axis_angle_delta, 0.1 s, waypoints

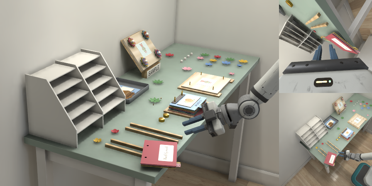R 570 175 88, 86 25 -45, -50 63 -60, 24. Base. Camera 153 1552 823, 37 -84 -39, -91 -41 3

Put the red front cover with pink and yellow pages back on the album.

position: -3.5 7.6 -0.9; rotation: -0.73 -0.58 0.36 34.3
base: 0.0 0.0 0.0
